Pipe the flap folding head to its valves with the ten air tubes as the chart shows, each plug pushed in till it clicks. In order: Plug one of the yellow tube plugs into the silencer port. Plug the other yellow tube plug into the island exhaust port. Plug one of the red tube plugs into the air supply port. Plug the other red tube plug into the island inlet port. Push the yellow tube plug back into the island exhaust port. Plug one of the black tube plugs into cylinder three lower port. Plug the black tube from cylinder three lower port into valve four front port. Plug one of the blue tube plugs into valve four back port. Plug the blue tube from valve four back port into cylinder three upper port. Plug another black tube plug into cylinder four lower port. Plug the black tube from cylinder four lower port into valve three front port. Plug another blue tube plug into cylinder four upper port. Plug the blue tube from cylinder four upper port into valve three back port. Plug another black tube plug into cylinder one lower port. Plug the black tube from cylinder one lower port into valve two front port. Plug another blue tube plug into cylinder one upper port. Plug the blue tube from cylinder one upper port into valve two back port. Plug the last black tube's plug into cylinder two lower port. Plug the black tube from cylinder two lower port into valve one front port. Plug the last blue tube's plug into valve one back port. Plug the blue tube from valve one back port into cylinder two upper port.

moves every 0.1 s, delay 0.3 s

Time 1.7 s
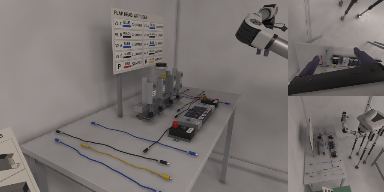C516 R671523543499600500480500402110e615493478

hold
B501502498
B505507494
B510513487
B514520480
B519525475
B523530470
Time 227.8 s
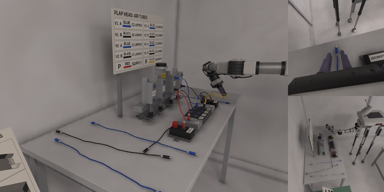C516 R645599588548582468445500416029e625539517

hold
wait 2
R506508496500504500490
R511516492500508500500
R510520493500508500500
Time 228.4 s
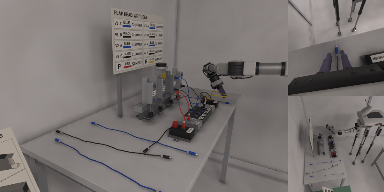C516 R645599588548582469445500416029e625539517

R505519496500506500500
R502516498
R501512499
hold
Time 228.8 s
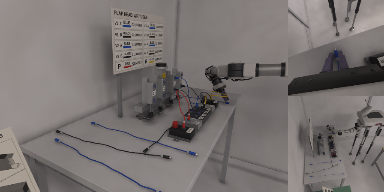C516 R648607586544582464437500423019e626543518

R500503500500500500500
hold
hold
R500502500
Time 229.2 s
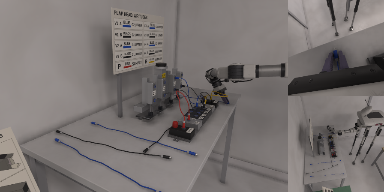C516 R649609585544582463436500423019e626544518

R500502500500500500481
R500501500
hold
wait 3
R500500500
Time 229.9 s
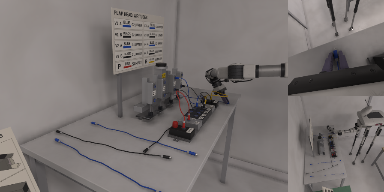C516 R649609585544582463436500423015e626544518

R500490500e498490498
R500477500
R500461500
R500454500
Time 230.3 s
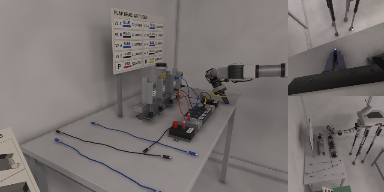C516 R649608585544582463436500423010e626542518

R500469500
R500489500
hold
hold
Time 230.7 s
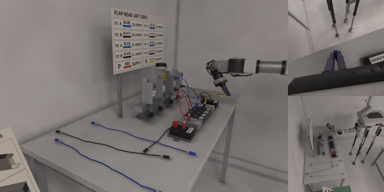C516 R649592585544582463436500423010e625534517

hold
hold
hold
hold
hold
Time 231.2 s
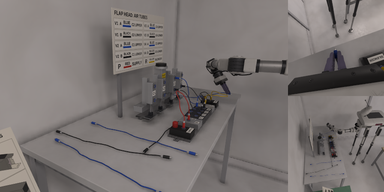C516 R649592585544582463436500423010e625534517

hold
R499494500500495500500
R498486500500490500500
R496479500500485500500
R496476501500483500500
R495474501500481500500
R495473501500481499500
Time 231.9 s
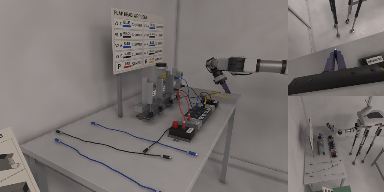C516 R648589585547582467442500419010e624533515

R495473501500481499500
R495474501500481500500
R495474501500481500500
R494473501500481500500e496483480
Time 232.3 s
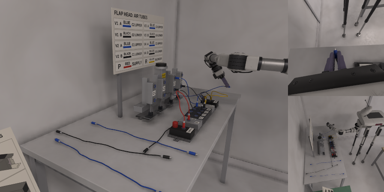C516 R646577586555582482469500405010e620527504

R494474501500482499500e497483481
R494474501500482500500
R494474501500481500500
R493474500500481500500
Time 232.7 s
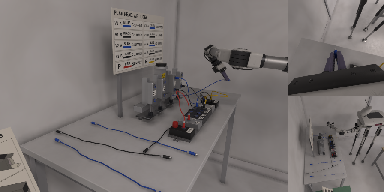C516 R644565586557582498497500400010e618520496

R493474500500481499500
R493474501500481500500
R493474501500482500500
R492475500500482500500
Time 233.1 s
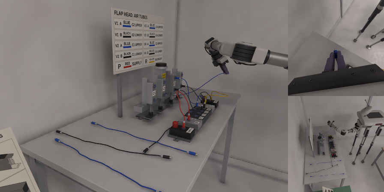C516 R641554586555582514525500403010e618514487

R491477500500481500500
R490478500501481500500e506479481
R490479499501481500500e506482481
R489481499500481500500e503493484
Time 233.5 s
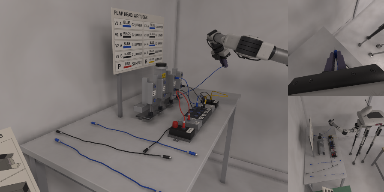C516 R638543587549582529551500414010e619506479

R487484498500482500500e502496486
R485485498500482499500e502496486
R483485497500481500500e502497486
R480486496500481500500e501500487
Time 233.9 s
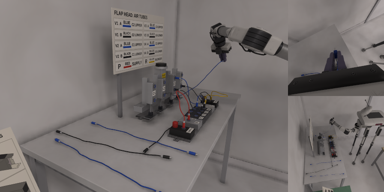C516 R633535586539582542574500432010e621501472

R478489495500481500500e501501488
R475492494500481500500e503497487
R474495493500482500500e502500488
R473498492500482500500e501501489
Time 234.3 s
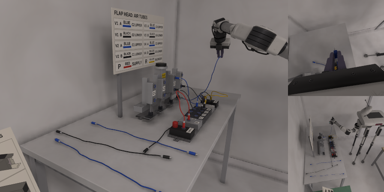C516 R625529585526582551590500456010e622500466

R473502493500481500500e503497489
R474505493500481501500e502499490
R476507493500481501500e500504492
R476509493500481500500e501501492
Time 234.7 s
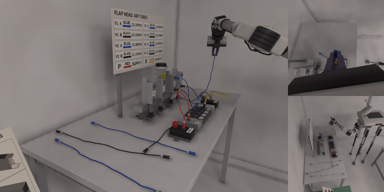C516 R614527582511582557598499482010e623500461

R478512493500481500500e500504494
R480513494500481500500e500503496
R482515494500481500500e502497497
R483516494500481500500e500500498
